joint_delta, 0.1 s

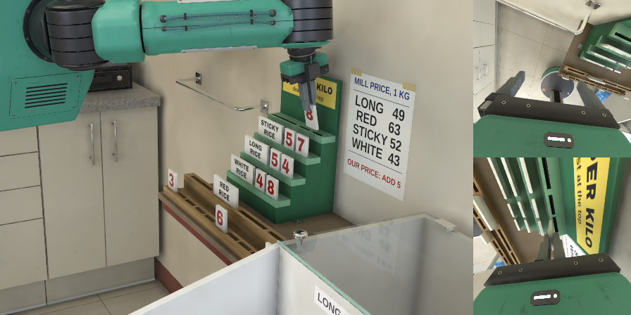R joints 96 36 -101 88 -97 77 -27, 701 -204 288, 21 -4 -98, 96 -17 22, 7. L joints 93 38 -79 91 -88 102 -127, 636 202 399, 0 0 -100, 0 -100 0, 110. Torso joints 751. Base. Camera -445 -1345 675, 60 74 -31, 78 -62 2

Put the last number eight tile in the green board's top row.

R498499500495498497496499 L500500500499500500500500 B500500500
